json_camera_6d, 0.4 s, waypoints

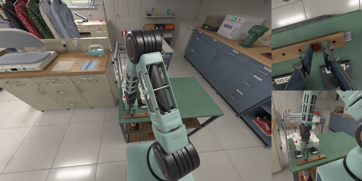R -35 207 803, 0 67 74, -100 7 -6, 24. Base. Camera 783, 0 -67 -74
{"arm": {"position": [-0.035, 0.207, 0.803], "rotation": [0.091, 0.736, -0.671, -0.996, 0.066, -0.063], "gripper": 0.024}, "base": [0.000, 0.000, 0.000]}

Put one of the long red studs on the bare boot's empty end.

{"arm": {"position": [-0.035, 0.212, 0.809], "rotation": [0.091, 0.738, -0.669, -0.996, 0.066, -0.063], "gripper": 0.024}, "base": [0.000, 0.000, 0.000]}
